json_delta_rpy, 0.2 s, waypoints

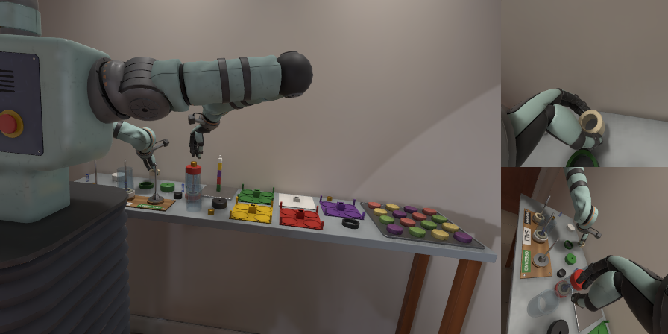R 369 -256 1046, 0 0 -100, 77 64 0, 16, tips 12 25 104, 20 54 105, 5 54 105. L 591 -4 904, 27 -26 -93, -70 -72 0, 38, tips 13 -12 105, 20 -63 106, 6 -63 105. Base. Camera -522 -515 1244, 97 9 -24, 11 -99 8

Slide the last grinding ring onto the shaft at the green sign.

{"right": {"position": {"x": 0.0, "y": 0.3, "z": 0.3}, "rotation": {"roll": -0.1, "pitch": -0.1, "yaw": 0.0}, "thumb": {"thumb_x": 0.1, "thumb_y": 0.6, "thumb_z": 0.0}, "index": {"index_x": 0.0, "index_y": -0.8, "index_z": 0.0}, "middle": {"middle_x": 0.0, "middle_y": 0.7, "middle_z": 0.0}}, "left": {"position": {"x": -29.6, "y": -13.8, "z": 34.3}, "rotation": {"roll": 0.0, "pitch": 0.1, "yaw": -8.0}, "grip": 0.29, "thumb": {"thumb_x": 0.0, "thumb_y": -8.0, "thumb_z": -1.0}, "index": {"index_x": -1.0, "index_y": 4.0, "index_z": -1.0}, "middle": {"middle_x": -0.1, "middle_y": 3.8, "middle_z": -0.9}}, "base": {"forward": 0.0, "left": -0.1, "turn_left": 0.0}}
